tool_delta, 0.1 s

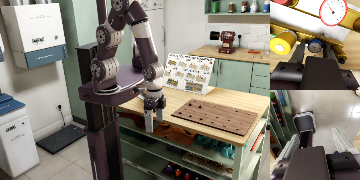R 53 490 856, 0 100 0, -48 0 -88, 94. L 47 665 1757, 0 100 1, 58 1 -81, 50. Base. Camera 759, -2 37 93, 100 6 0

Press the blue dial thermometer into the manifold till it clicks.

R500500500 L499500500 B500500500
